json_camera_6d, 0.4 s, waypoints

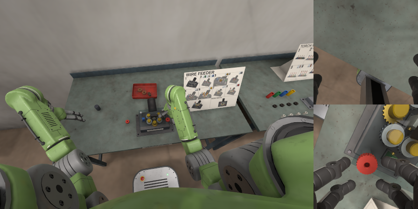R 84 87 779, 0 53 85, -61 -67 42, 41, tips 19 -28 146, 18 29 146, -18 23 146, -18 -23 146. L -473 111 659, 0 53 85, 80 -51 32, 126, tips 18 74 147, 18 -74 147, -18 -74 147, -18 74 147. Base. Head -8 58. Camera 830, 0 -53 -85
{"right": {"position": [0.084, 0.087, 0.779], "rotation": [-0.792, 0.518, -0.324, -0.611, -0.671, 0.420], "gripper": 0.041, "thumb": [0.019, -0.028, 0.146], "index": [0.018, 0.029, 0.146], "middle": [-0.018, 0.023, 0.146], "ring": [-0.018, -0.023, 0.146]}, "left": {"position": [-0.473, 0.111, 0.659], "rotation": [-0.606, -0.676, 0.421, 0.796, -0.514, 0.321], "gripper": 0.126, "thumb": [0.018, 0.074, 0.147], "index": [0.018, -0.074, 0.147], "middle": [-0.018, -0.074, 0.147], "ring": [-0.018, 0.074, 0.147]}, "base": [0.000, 0.000, 0.000], "head": [-0.141, 1.012]}

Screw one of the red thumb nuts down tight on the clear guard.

{"right": {"position": [0.075, 0.081, 0.781], "rotation": [-0.319, 0.801, -0.507, -0.948, -0.273, 0.166], "gripper": 0.036, "thumb": [0.019, -0.026, 0.146], "index": [0.018, 0.026, 0.146], "middle": [-0.018, 0.025, 0.146], "ring": [-0.018, -0.026, 0.146]}, "left": {"position": [-0.473, 0.111, 0.659], "rotation": [-0.606, -0.676, 0.420, 0.796, -0.514, 0.321], "gripper": 0.126, "thumb": [0.018, 0.074, 0.147], "index": [0.018, -0.074, 0.147], "middle": [-0.018, -0.074, 0.147], "ring": [-0.018, 0.074, 0.147]}, "base": [0.000, 0.000, 0.000], "head": [-0.143, 1.009]}
